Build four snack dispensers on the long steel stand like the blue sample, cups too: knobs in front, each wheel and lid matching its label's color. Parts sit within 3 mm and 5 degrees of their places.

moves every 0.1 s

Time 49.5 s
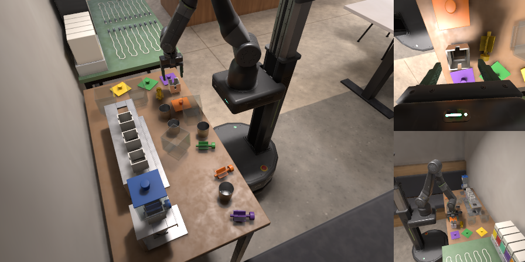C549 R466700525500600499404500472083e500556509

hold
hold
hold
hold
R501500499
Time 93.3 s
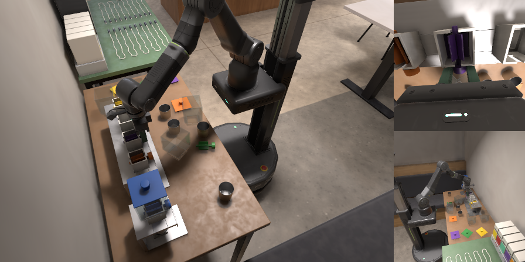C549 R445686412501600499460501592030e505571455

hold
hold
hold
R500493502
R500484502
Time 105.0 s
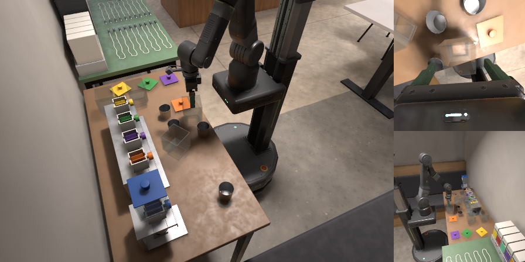C549 R491686469500600500487500599110e532547487

hold
R500500500
hold
R500504500
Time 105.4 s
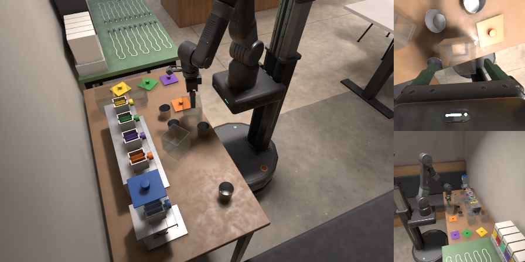C549 R492687470500600500487500599110e532547487

R500510499
R500517499
R500523499
R500523500
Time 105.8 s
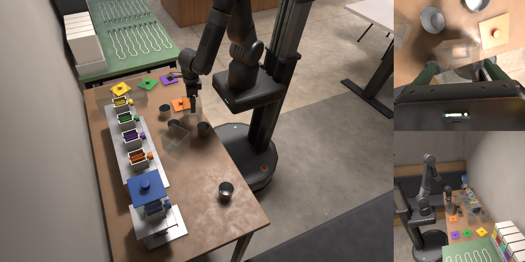C549 R492694469500600500487500599110e526550481

R501518500
R501511501
R501505501
hold
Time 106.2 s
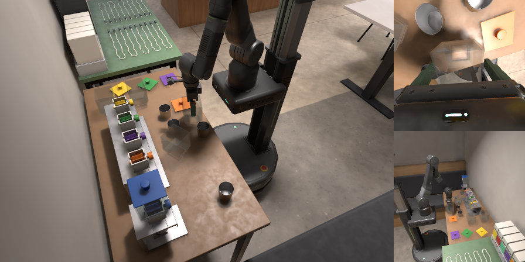C549 R492699469500600500487500599110e521553476

hold
R500499500500500500467
hold
hold
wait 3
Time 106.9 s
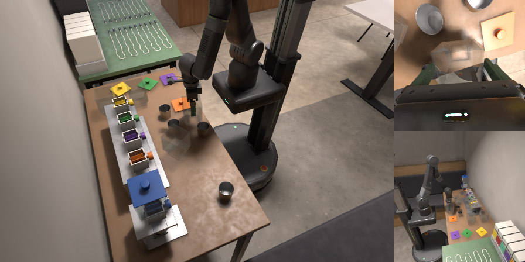C549 R492699469500600500487500599110e521553476

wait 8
R500500500
hold
hold
R500491501
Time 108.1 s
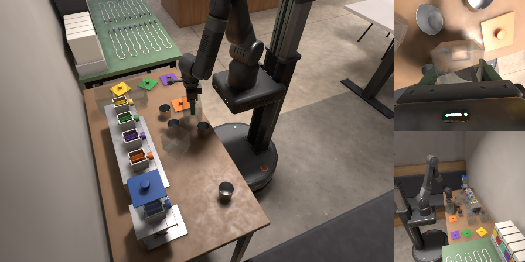C549 R492699469500600500487500599088e521553475

R499480501501501500500
R495467499501505500500
R489459494500508500500
R482458490499513500500
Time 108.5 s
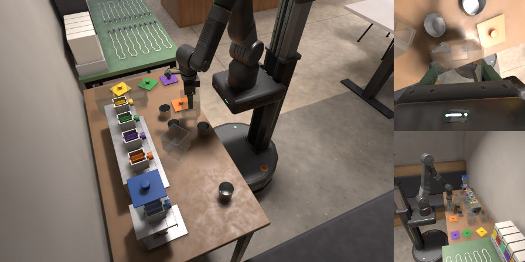C549 R489687468500600501494499600088e530547486

R477462488500517500500
R475466486500518500500
R474468485500518500500
R472471484500519500500
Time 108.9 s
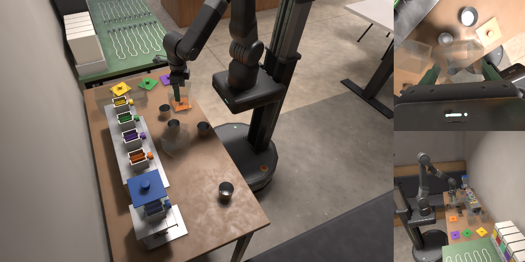C549 R479671462501600501520499598088e534545491

R471472484500519501500
R470474483500519501500
R469475483500519500500
R468477482500518500500
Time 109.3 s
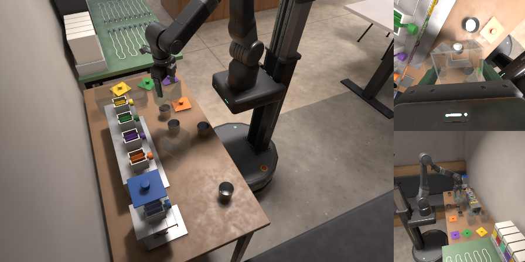C549 R465660454501600501548499588088e531546489

R468478482500518501500
R468479482499518501500
R467479482499519500500
R466481481500519500500
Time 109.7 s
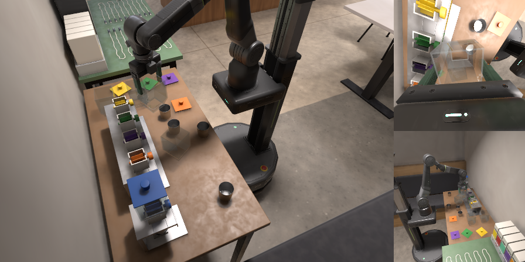C549 R451650446501600500570499571088e523550484

R466483481500518501500
R465485480500518501500
R465488480500518500500
R464495480500515500500
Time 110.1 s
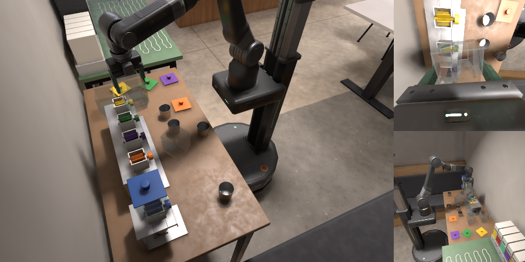C549 R435644437501600501587499549088e513556477

R466501481499511501500
R477508488499507501500
R490513495
R498509499
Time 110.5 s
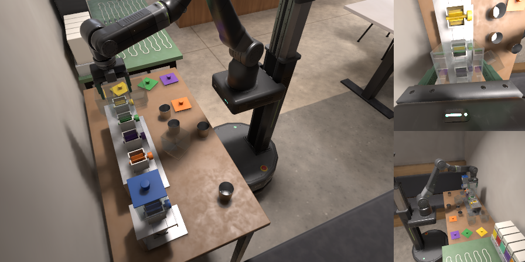C549 R425648432501600500592499538088e504563471

hold
hold
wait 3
R502498501
hold
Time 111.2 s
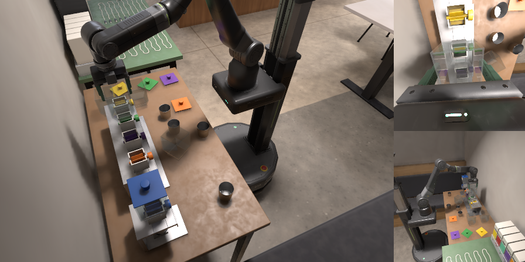C549 R425648431500600500592499539088e504563471

hold
hold
R500506501
R501512501
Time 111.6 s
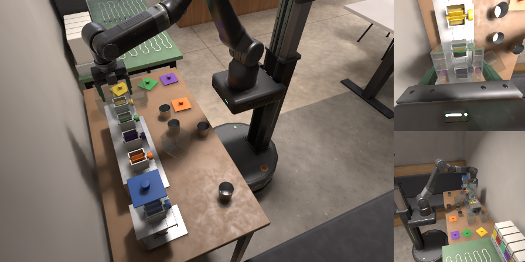C549 R425650431501600500592499539088e504563471

R501510501
R501504501
R501502501
R501502501
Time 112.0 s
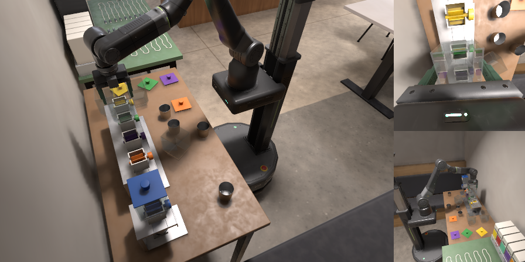C549 R425653431500600500592500539088e503564471

R501502501
R501502501
R500503501
R500503501
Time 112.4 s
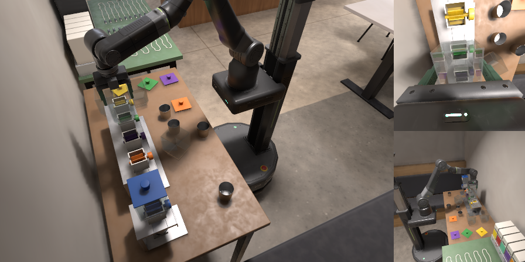C549 R425655431501600500592499539088e502564470

R501503501
R501503501
hold
hold
R501499501
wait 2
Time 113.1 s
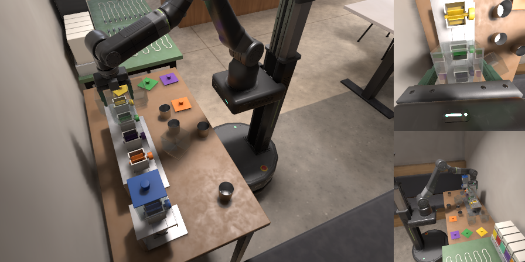C549 R425656431500600500592500539088e502564470

hold
R500499501500500500520
hold
hold
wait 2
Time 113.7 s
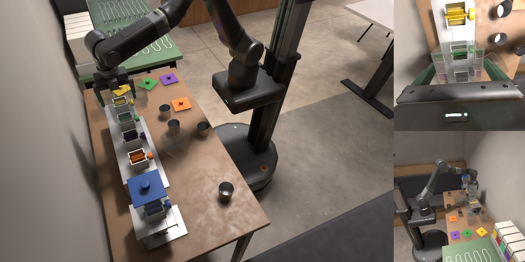C549 R424655432500600500592500539108e502564470

hold
R501496501
R501488502
R501476503500501499500
R499465504
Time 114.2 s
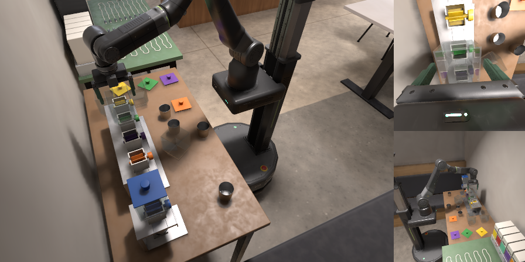C549 R425652432501600500592499538108e503563471

R494464510
R486477521
R478495532500501500500
R473512538500502500500
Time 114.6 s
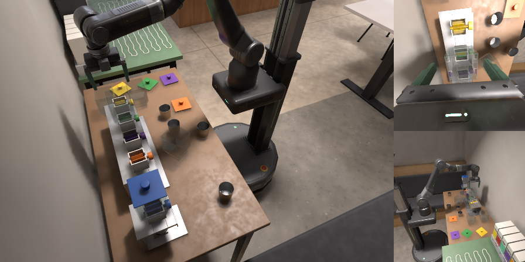C549 R419641440501600500593499537108e501562475

R472522540
R473527539500502501500
R474530538
R475531536501502500500
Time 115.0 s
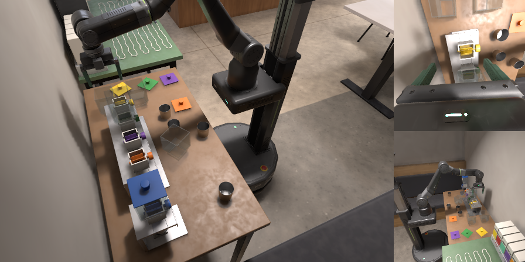C549 R406652457501600500594499535108e492567480

R476533536
R476534535500501501500
R476535534500502501500
R477536534
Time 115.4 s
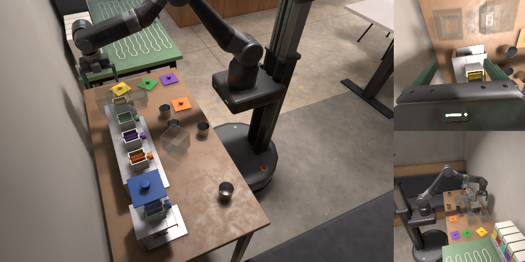C549 R395667472501600500595499532108e481575484

R478536533500502500500
R479535530
R483531525500501501500
R489523517
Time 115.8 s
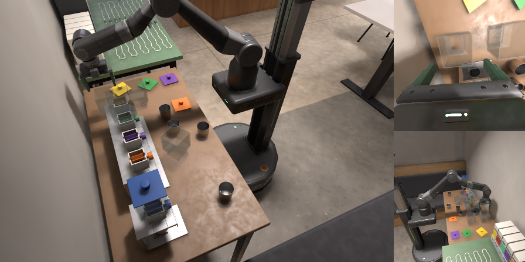C549 R386683485502600500595498531108e470586489

R494514510
R498506504
hold
hold
hold
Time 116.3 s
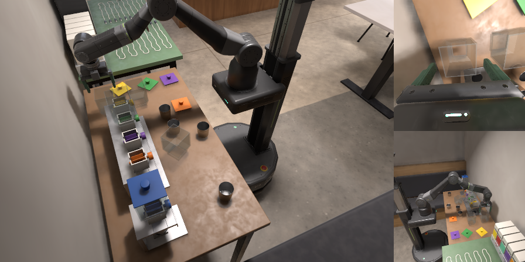C549 R384687488501600500595499530108e468589490

hold
hold
R501499499
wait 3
R502506499
R502513498
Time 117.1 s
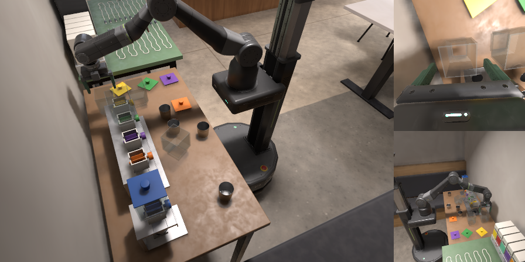C549 R384689487501600500595499530108e468589490

R502520498
R501522499
R501520500
R501515500
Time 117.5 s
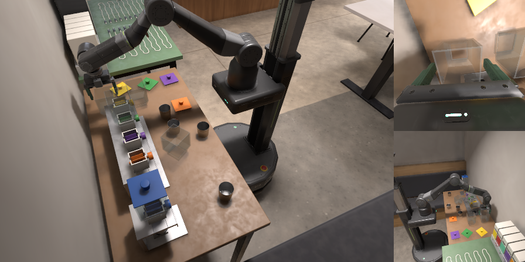C549 R385698487501600500595499530108e465593489

R501507500
hold
hold
R501499500500500500469
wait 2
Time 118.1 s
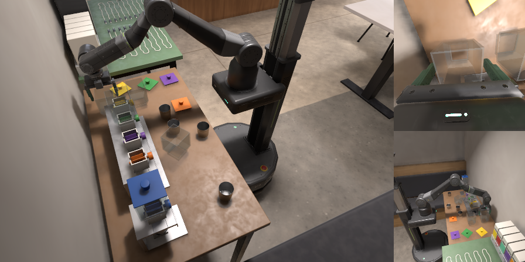C549 R385699487501600500595499530108e465594489

hold
hold
hold
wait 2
R501491501
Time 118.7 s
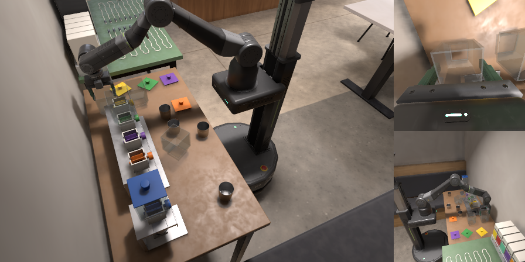C549 R385699487501600500595499530088e465594489

R501482501500501499500
R502469500500500499500
R502458499
R504451496500499501500
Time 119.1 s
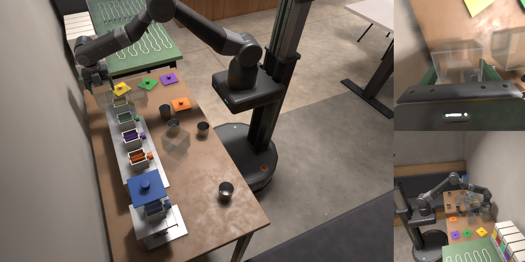C549 R385690487502600500595498530088e468589490

R507450493500498501500
R511451490501498500500
R513452487500498500500
R517455483500498500500
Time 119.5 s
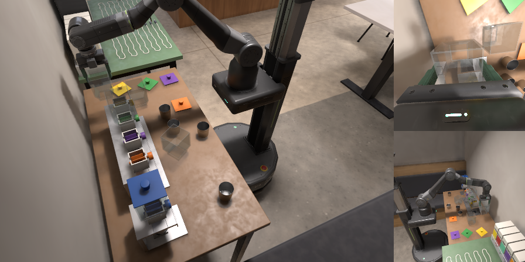C549 R389666483501600501594499533088e476579489

R521458479500498500500
R525464474500498500500
R528469472500498500500
R531476469500498500500
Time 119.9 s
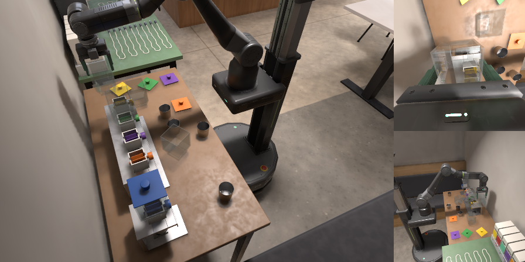C549 R399651472501600501593499536088e487569486

R533482467500498500500
R531490468500498500500
R528497472
R520504480
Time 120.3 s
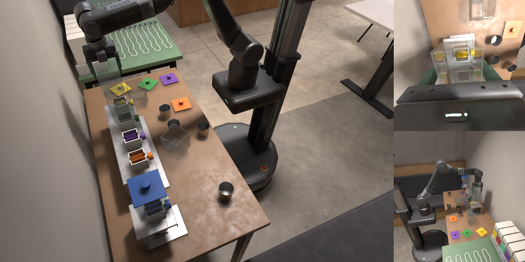C549 R412646459501600501592499538088e497563482

R512506489
R505504496
hold
hold
hold
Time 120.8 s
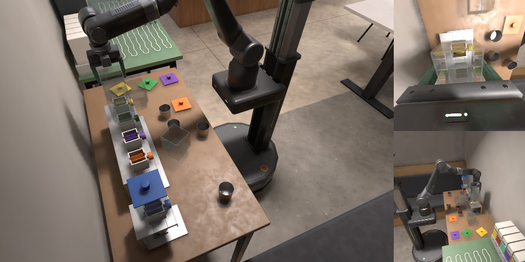C549 R414648456501600501592499538088e499562481

hold
R501499501
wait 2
R501506500
R501513499
R501511499
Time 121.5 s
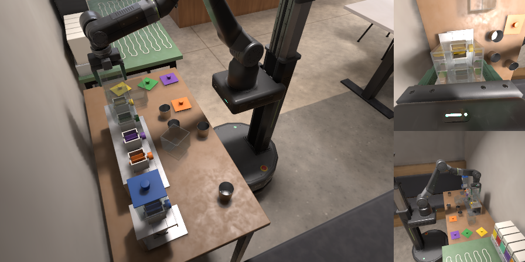C549 R414652455501600501592499538088e498563480

R501505500
R502501501
R501501501
R501502501
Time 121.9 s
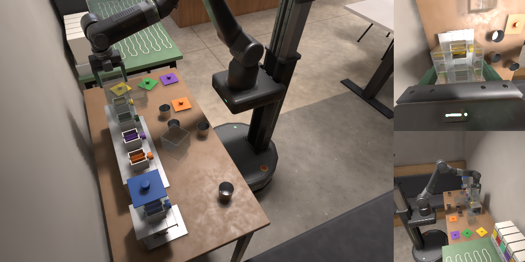C549 R415653456501600501592499538088e498563480

R501503501
R501503500
R501503500
R501503501
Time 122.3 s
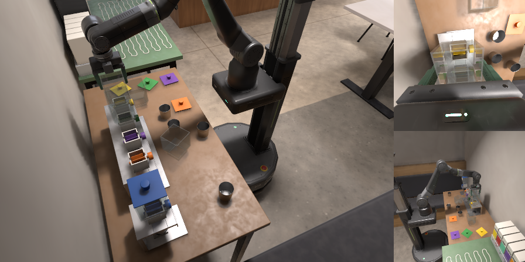C549 R415655455501600501592499538088e497563480

R501503501
hold
hold
R501499500
hold
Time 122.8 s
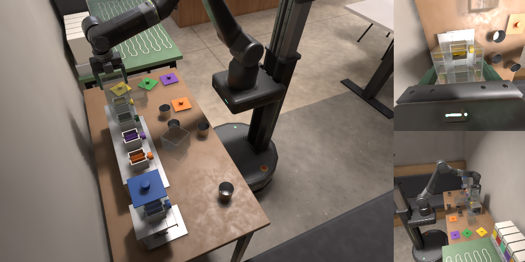C549 R415655455501600501592499538088e497563480

hold
R501499501
R501500501500500500520
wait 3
R501499500500500500500
hold
hold
